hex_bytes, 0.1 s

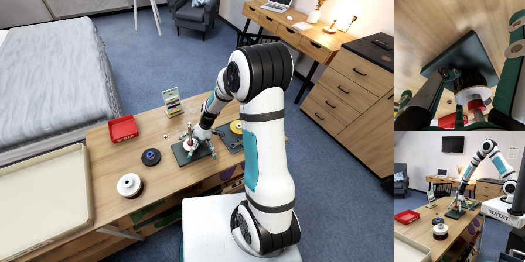R 10 778 479, -20 97 -9, -88 -22 -41, 124, tips 0 -7 146, 112 -36 129, 60 82 141, -60 82 141, -112 -36 129. Base. Head -5 54. Camera 821, 0 81 59, 100 0 0

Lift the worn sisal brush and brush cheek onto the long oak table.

8008008008008008004B38008A878C8008008007B579A83F84B79A83F800800800800800800800800
